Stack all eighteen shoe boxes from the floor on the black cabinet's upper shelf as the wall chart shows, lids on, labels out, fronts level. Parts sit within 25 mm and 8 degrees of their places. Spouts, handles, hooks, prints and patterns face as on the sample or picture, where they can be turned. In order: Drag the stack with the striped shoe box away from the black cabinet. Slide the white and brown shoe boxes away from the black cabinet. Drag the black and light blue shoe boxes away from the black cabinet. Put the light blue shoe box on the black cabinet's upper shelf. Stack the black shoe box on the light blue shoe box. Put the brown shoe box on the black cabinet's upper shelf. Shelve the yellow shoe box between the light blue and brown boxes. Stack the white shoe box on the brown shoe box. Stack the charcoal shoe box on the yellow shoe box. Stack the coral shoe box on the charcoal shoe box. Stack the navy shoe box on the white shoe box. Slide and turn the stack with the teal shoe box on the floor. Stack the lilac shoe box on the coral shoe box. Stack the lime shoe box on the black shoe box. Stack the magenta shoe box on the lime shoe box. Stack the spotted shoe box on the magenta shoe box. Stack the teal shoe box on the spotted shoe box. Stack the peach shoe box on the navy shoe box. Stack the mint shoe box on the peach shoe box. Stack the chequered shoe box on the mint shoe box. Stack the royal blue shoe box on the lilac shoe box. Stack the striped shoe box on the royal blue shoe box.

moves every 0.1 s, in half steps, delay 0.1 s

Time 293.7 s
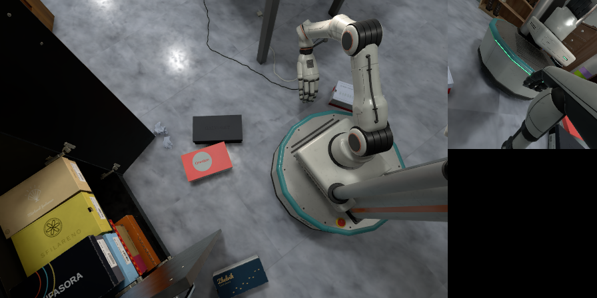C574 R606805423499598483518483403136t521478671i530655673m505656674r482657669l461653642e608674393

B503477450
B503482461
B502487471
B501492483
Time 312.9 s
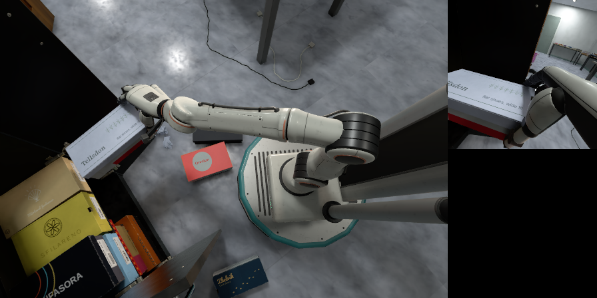C574 R415697333454589494439474575134t520488676i529647677m505639679r482636674l462631653e565628291

R501498502499500503500
hold
hold
R502498499498500501500t501537505r502496501
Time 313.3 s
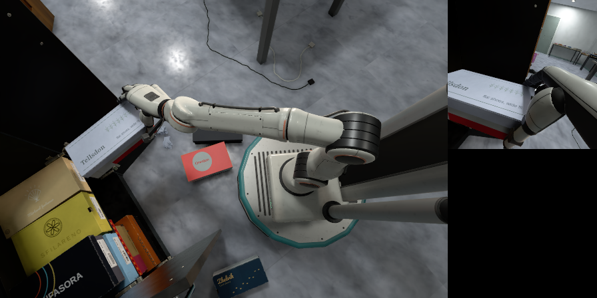C574 R415697334453588493440474575136t520487676i529649677m505641680r482637674l462631653e566628291

hold
R497498499499500503500
R495498498500500504500t501537505r501497500
R490500495498502507500
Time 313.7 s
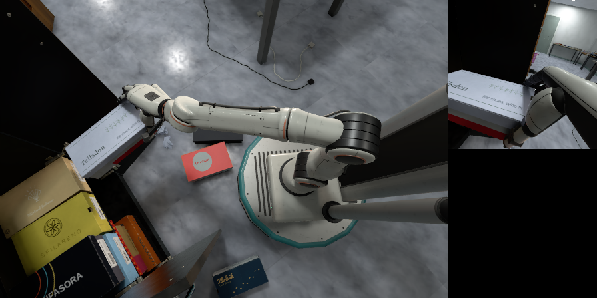C574 R415697334453588493440474575134t521488676i529648677m505639680r482637674l462631653e566628291

R486498492497502510500
R480500488497502510500
R476500483497502510500
R467502476498500507500
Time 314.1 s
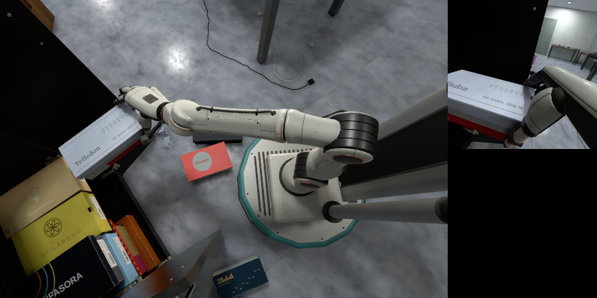C574 R411697332448585493442471576134t520488676i529648677m505639680r482637674l462631653e564628291

R459502471498500507500
R453502467
R449504462
R446504461
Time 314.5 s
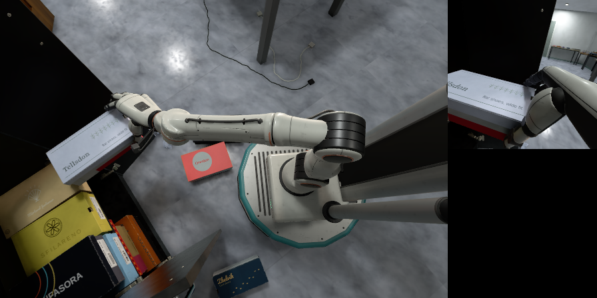C574 R402698326445583492444470577134t520488676i529648677m505639680r482637674l462631653e557629292

R445506459
R445504459
R446504461
R446504461
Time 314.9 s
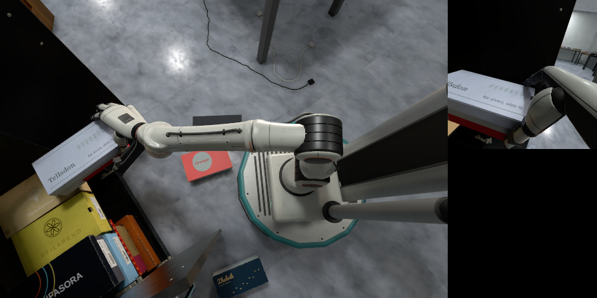C574 R390700317445583492444470577134t520488676i529648677m505639680r482637674l462631653e546631292

R448504460
R446504461
R446504461
R451502463
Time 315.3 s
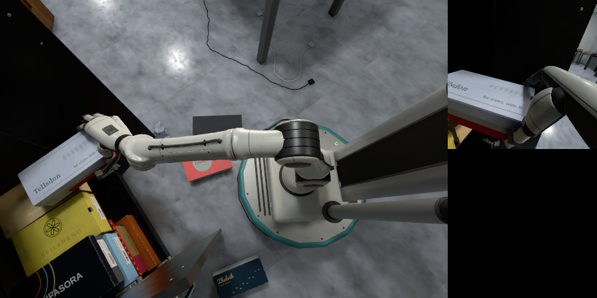C574 R378701308445583492444470577134t520488676i529648677m505639680r482637674l462631653e535635290

R456502465
R459502471
R461502472
R468502478
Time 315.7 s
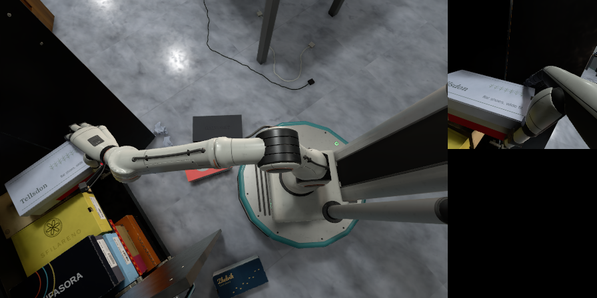C574 R367703301445583492444470577134t520488676i529648677m505639680r482637674l462631653e526640288

R475502480
R481502484
R487502490
R494502496
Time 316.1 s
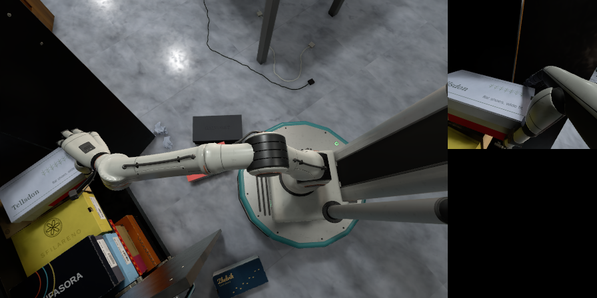C574 R361704296445583492444470577134t520488676i529648677m505639680r482637674l462631653e520644286

hold
hold
hold
hold
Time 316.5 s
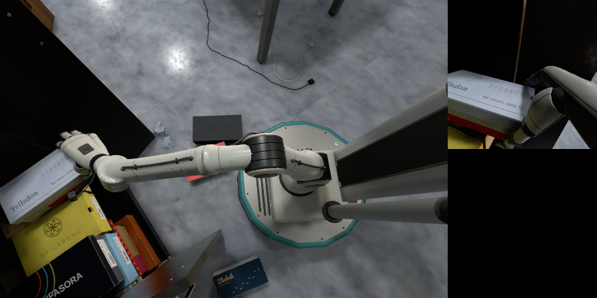C574 R360705296444583492444469577134t520488676i529648677m505639680r482637674l462631653e519645286

hold
R502496499
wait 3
R500500500
R500504500
R501508502
R503508501
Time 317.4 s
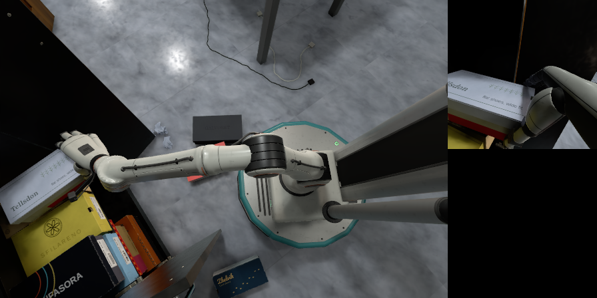C574 R360705295444583492444470577134t520488676i529648677m505639680r482637674l462631653e519645286

R503508501
R502508499
R502498499
hold
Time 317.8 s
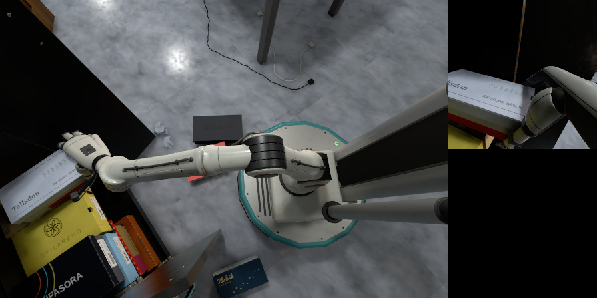C574 R360707296444582492444469577134t521488676i529648677m505639680r482637674l462631653e519645286

hold
R500498500
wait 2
Rt501535505i498478505m501479499l499503499
Rt500517504i499490503m501488500r500499500l499501500
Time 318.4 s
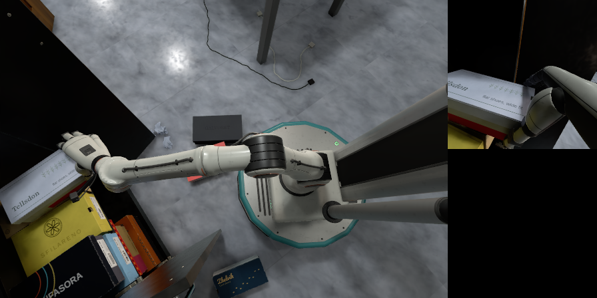C574 R360706295444583492444469577134t521488676i529648677m505639680r482637674l462631653e519645286

Rt500499500i499500500m501500500r500501500l500499500
Rt500499499i500500499m500501500l501500500
Rt500500499i500501499m500501500r500502500
Ri500502498m500501500r500502500
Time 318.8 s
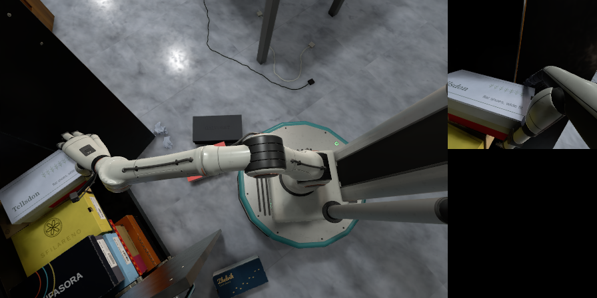C574 R360706295444583492444469577136t520484675i529650676m505642680r482638674l462632653e519645286

Rt500498498i500509496m500503499r500503500l500503499
Rt500491496i500505496m500511495r500511498l499508497
R501500497t501493497i500507495m501511495r500516495l498511495
Ri500506495m501509496l498512494
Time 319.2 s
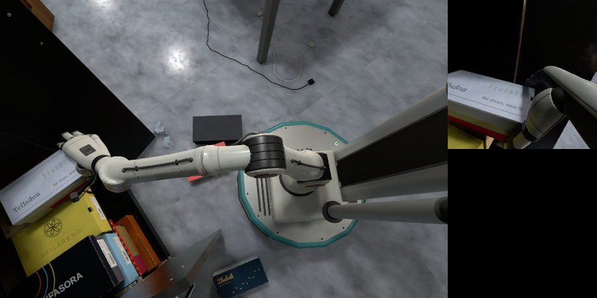C574 R360707295444583492444469577136t521481673i529652676m505646678r482643674l462636651e519645286

Ri500504498r501507497l499513492
R501494502m500502499l500507496
R501490502i500499501l500505496
R503480501l499504497
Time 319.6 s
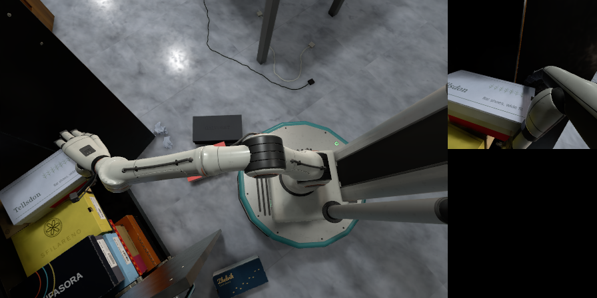C574 R360706295444583492444469577136t521477671i529656672m506655674r482656669l461650644e519645285

R503470503m500501500
R507462506
R514462509
R524464517
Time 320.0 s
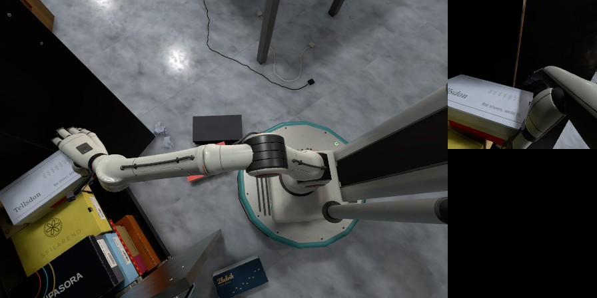C574 R361701296444583492444470577136t521478671i529656672m506656674r483657669l460654641e520644286

R533472524499500498500
R536486527497502497500
R538494526492504495500t500499500i501501500m500499501l500499501
R533496524488506492500t500505503i501496503m500493503r500494503l500494505
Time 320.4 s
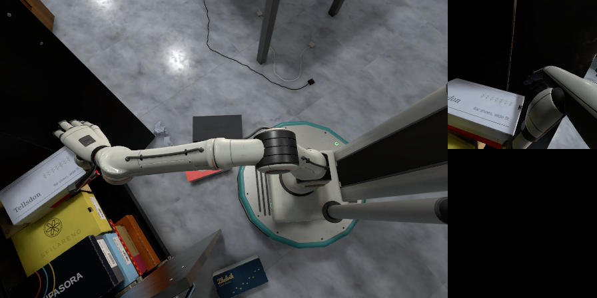C574 R367696300445583492444471578136t521478671i529656672m506656674r483657669l460654641e526640288

R524496518483508489500t500510505i500490505m500488503r500488504l500490507
R520498512480508486500t500511505i500487505m500487502r500488503l501490506
R516498509480508486500t500510503i500488503m500490501r500491501l501491505
R513500506482508488500t500509501i500492501m500490500r500490500
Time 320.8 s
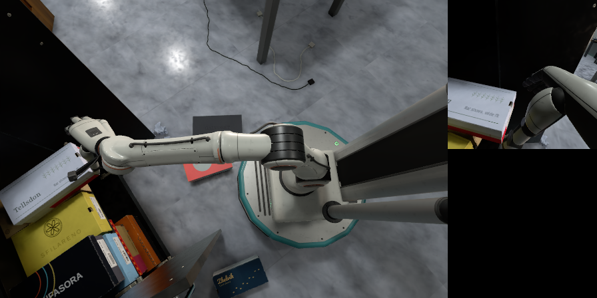C574 R373696303450585484447485583136t521485675i530647677m506645677r483646672l460644647e529639289

R511504502485506489500t500511500i500490500m500487500r500488500l500493503
R506508500488504492500t500509500i500489500m500488500r500488500l500491504
R502510499i500489500m500488501r500488500
R500514500t500505499i500488500m500488500r500488500l500493503
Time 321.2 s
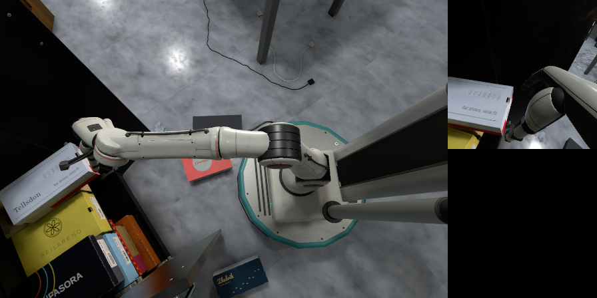C574 R375697304456587476451499587109t521500678i530632678m506630678r483632672l461635652e527640290

R499516498500500500500t500510500i500489500m500488500r499488500l500491502
R499516498t500511500i500489500m500488500r499488500l500489501
R497514497t500510500i500488500m500488500r500488500l500488500
R497516497t500510500i500488500m500495500r500495500l500489500
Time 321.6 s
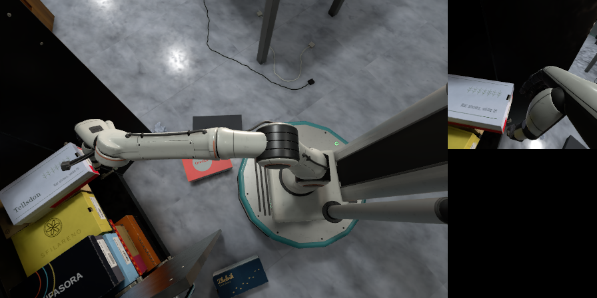C574 R375700303456587475451500587085t521509677i530618678m506614678r482616672l461622655e526640290

R497516497t500510500i500495500m500495500r500495500l500496500
R499516498t500510500i500496500r500496500l500496500
R499516498t500499500i500499500m500499500l500496500
R497514497t501509499i500492499m500497499
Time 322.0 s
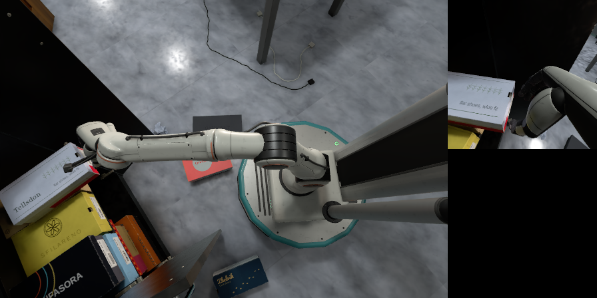C574 R374704303457587475451500587064t521521677i530607678m506606678r482607673l461612655e525641290

R494510496t500503500i500499500m499500500l500499500
R491506493t500506500
R488504492t500509499i500498500m500498500
R485502489t500502500i500501500m501500500
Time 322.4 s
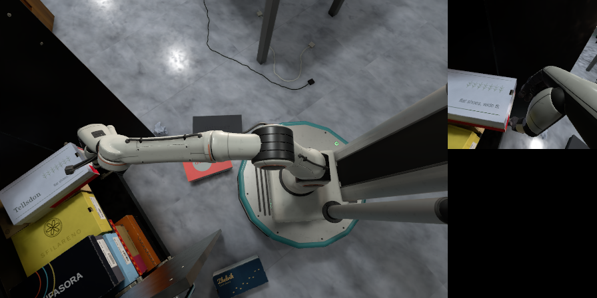C574 R372707302456587475451500587057t522526677i530604678m505605678r482606673l461609655e523642290

R483498489
R478496487
R473498485t500498500
R465498482
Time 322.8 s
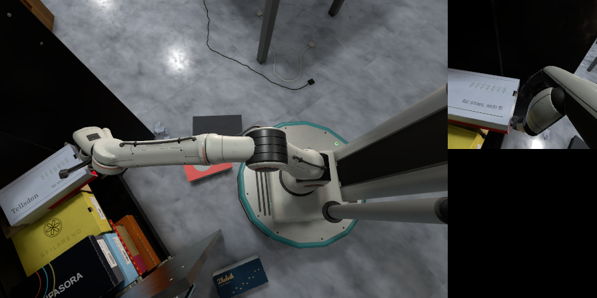C574 R368708299457587475451500587054t521529677i530605678m506605678r482606673l461609655e519644289

R460498479
R457498478
R457498478
R460498481
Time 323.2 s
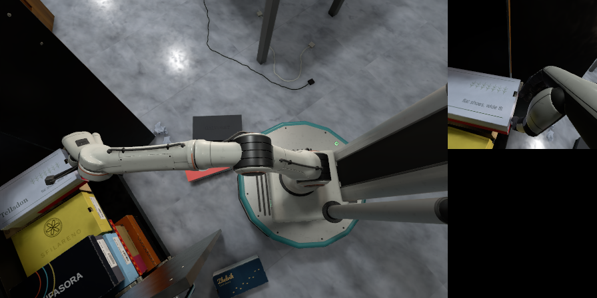C574 R360708295457587475451500587056t521527677i530605678m506605678r482606673l461609655e511651287

R466498483
R473498485
R479498489
R486498492
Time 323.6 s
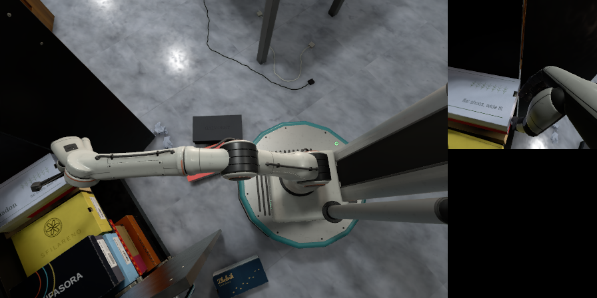C574 R352708291457587475451500587056t521527677i530605678m506605678r482606673l461609655e503660286

R492498495
R495496498
hold
hold
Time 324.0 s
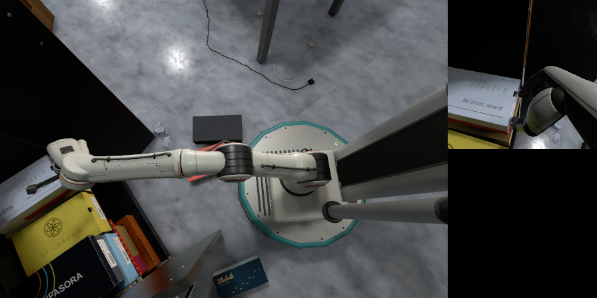C574 R349708289457587475451500587056t521527677i530605678m506605678r482606673l461609655e500663285

hold
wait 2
R503498503
hold
R501498502
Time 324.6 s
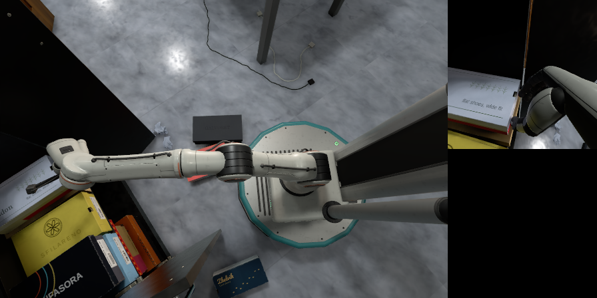C574 R349708290456587475451500587056t521527677i530605678m506605678r482606673l461609655e501663285

hold
hold
R508496505
R515496511
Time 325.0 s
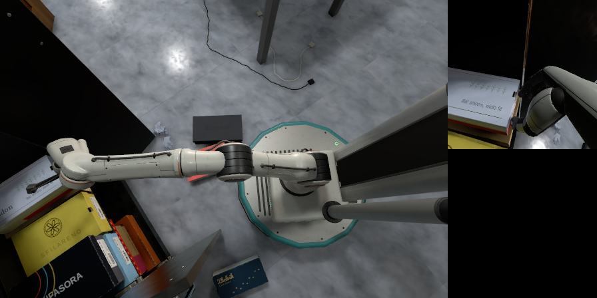C574 R349708290456587475451500587056t521527677i530605678m506605678r482606673l461609655e500663285

R524496517
R530498521
R534498526
R536498527
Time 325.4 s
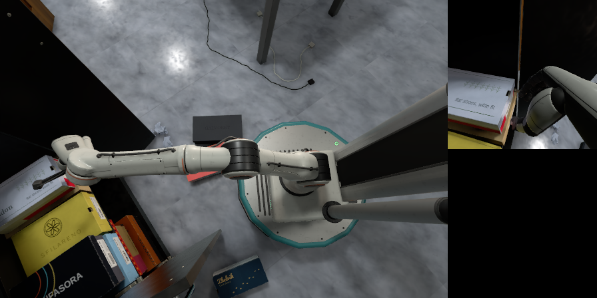C574 R354707293456586475451500587056t521527677i530605678m506605678r482606673l461609655e505657287

R531498520
R525498514
R514500508
hold
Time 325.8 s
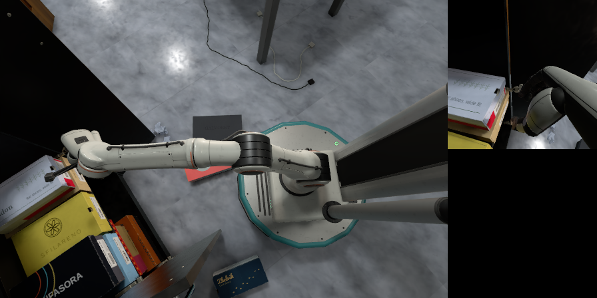C574 R360707297456586475451500587056t521527677i530605678m506605678r482606673l461609655e512650288

hold
hold
B496501498
B485503492
B470506484
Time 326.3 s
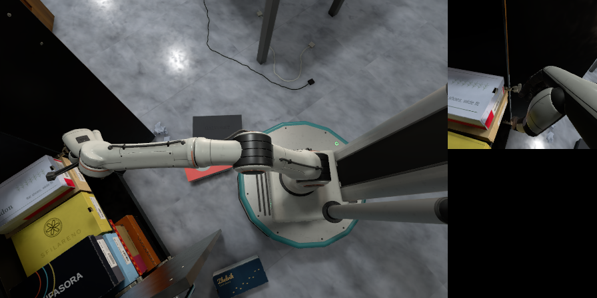C574 R361708298456587475451500587056t521527677i530605678m506605678r482606673l461609655e513650289

B457509478
B448511473
B445511471
B448511473
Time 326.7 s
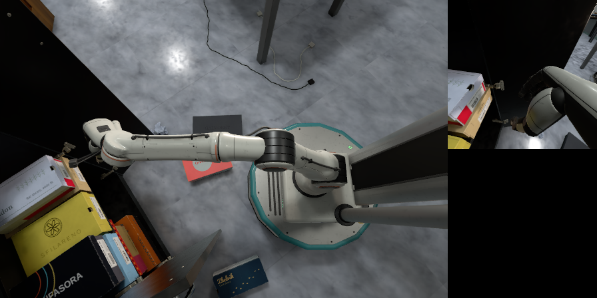C574 R379708310455587478457500590056t521527677i530605678m506605678r482606673l461609655e530650291

B455510476
B467507482
B482503490
hold
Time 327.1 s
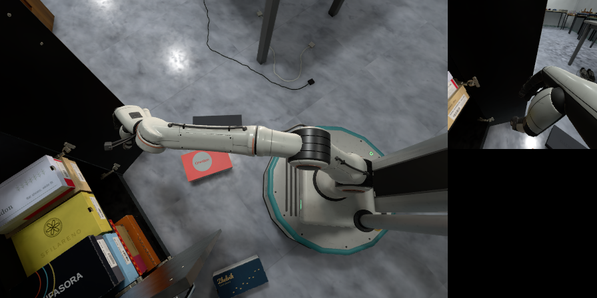C574 R401707321453586481463500593056t521527677i530605678m506605678r482606673l461609655e550650291

hold
hold
hold
hold
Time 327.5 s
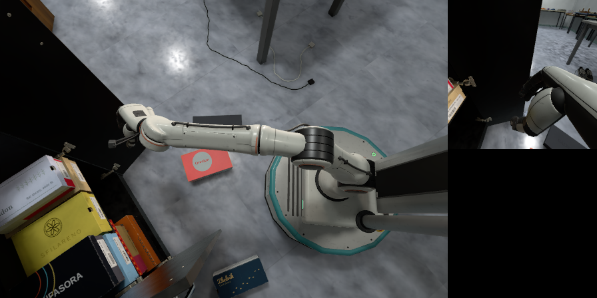C574 R402708322453587482464500593056t521527677i530605678m506605678r482606673l461609655e551650292

R512506516497504499500t500495500i500506500m500506500r500506500l500505500
R523514533492510498500t500489500i500511500m500512500r500511500l500509500
R537522553485516494500t500485500i500515500m500516500r500516500l500514500
R549528567481522495500t500483500i500516500m500517500r500517500l500512500
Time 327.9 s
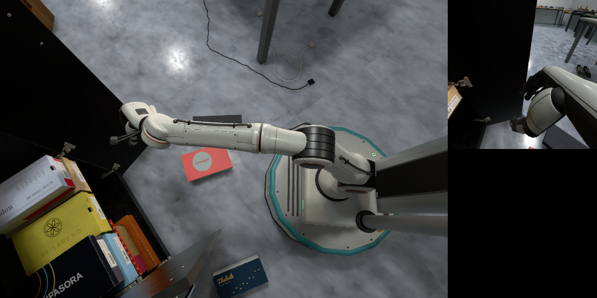C574 R404709325453586481467503594067t521522677i530611678m506611678r482612673l461615655e552650293

R559534577478526494500t500483500i500517500m500517500r500517500l500512498
R565536578477528492500t500482500i500517500m500516500r500516500l500513495
R567538575477528492500t500484500i500517500m500516500r500514500l499516493
R570538571477528492500t500483498i500510500m500517499r500513499l500512495
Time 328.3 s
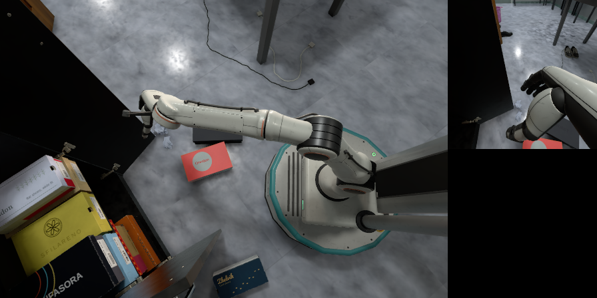C574 R416717341453585476485519597112t521500677i530634678m506634678r482634673l461631653e555648298

R570538564477528492500t500484495i500515495m500517496r500517496l500513493
R574540562475530493500t500482492i500513493m500517493r500516494l500513492
R574542557475530493500t500482490i500520488m500513491r500518490l499518487
R573540553477528492500t499488492m500511492r500511493l499514490
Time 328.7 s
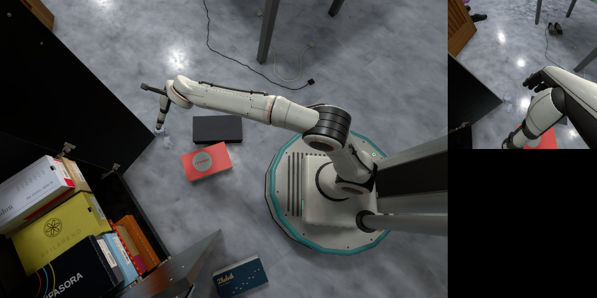C574 R432726355451582471508537592136t521478672i530653674m506656674r482655669l461649644e560646304

R575542547476528490500t498495495r500508495l499509493
R576544542476528490500t500499498m500504498
R575546536477528492500i500501499l500501499
R573546532477528492500
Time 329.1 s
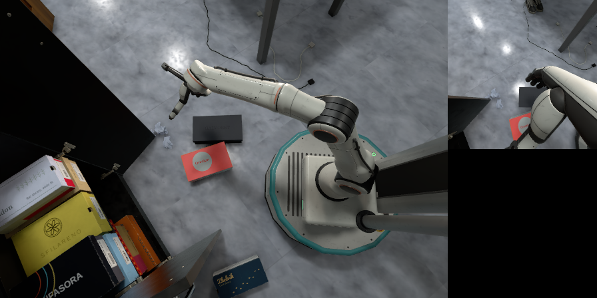C574 R448735365448579467530553580136t520467664i530666666m506667666r482667661l460664633e564645309

R573548528477528492500
R574550525477528492500
R575550520476528490500
R573550516474528491500
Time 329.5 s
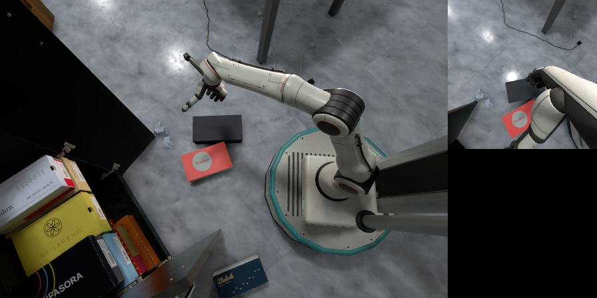C574 R463746372444575465548564561136t521467664i530667665m506667666r482668661l460662635e567644314

R570550511474526491500
R568550507477526492500
R568552503477526492500
R567552501474528491500
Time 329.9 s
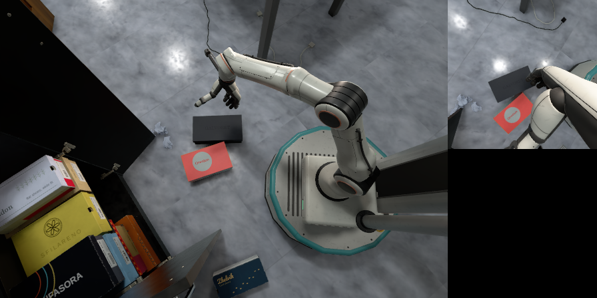C574 R479757374441571463562570536136t521467664i530667665m506667666r482668661l460662635e570645319

R564552499474526491500
R561552498474526491500
R559552494474526491500
R553548493477524492500
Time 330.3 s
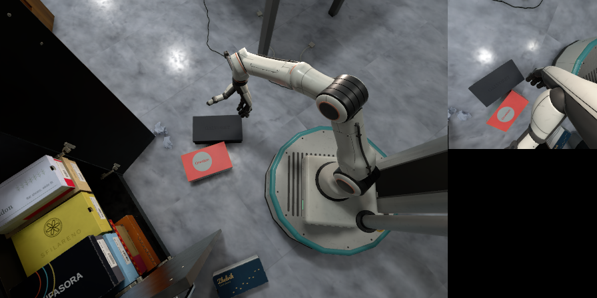C574 R492769374437568463570571508136t521467664i530667665m506667666r482668661l460662635e572647325

R534530495486514496500
R511508499496504497500
hold
hold
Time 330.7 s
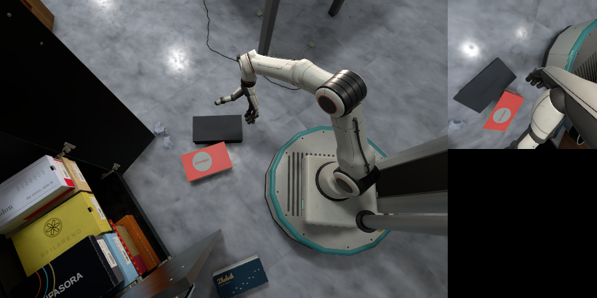C574 R500775373434565463572568492136t521467664i530667665m506667666r482668661l460662635e573650329

hold
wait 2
R500500500
hold
hold
